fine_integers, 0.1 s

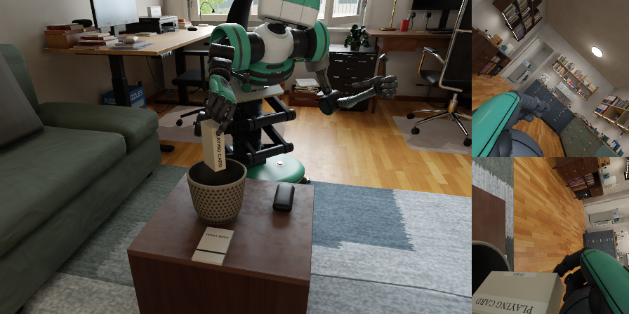R 523 -476 752, 2 -55 -84, 100 0 2, 45, tips 15 5 124, 15 85 125, 7 45 64, -10 42 57, -22 41 52. L 601 54 811, -9 -99 5, -96 8 -28, 96, tips 15 12 123, 21 -106 124, 4 -106 125, -13 -107 122, -28 -104 102. Camera 1265 -852 1071, -77 46 -45, 52 85 -1
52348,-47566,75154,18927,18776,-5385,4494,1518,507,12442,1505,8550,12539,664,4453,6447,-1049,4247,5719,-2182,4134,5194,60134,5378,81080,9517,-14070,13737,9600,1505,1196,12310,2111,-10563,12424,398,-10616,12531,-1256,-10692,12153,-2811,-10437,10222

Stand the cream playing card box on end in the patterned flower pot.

52227,-47053,72072,18760,18649,-5673,2972,1513,1221,12446,1506,7798,12519,663,4451,6455,-1069,4272,5713,-2110,4062,5161,60132,5394,81092,9514,-14065,13741,9600,1503,1195,12310,2112,-10563,12425,398,-10616,12531,-1257,-10692,12153,-2813,-10437,10222
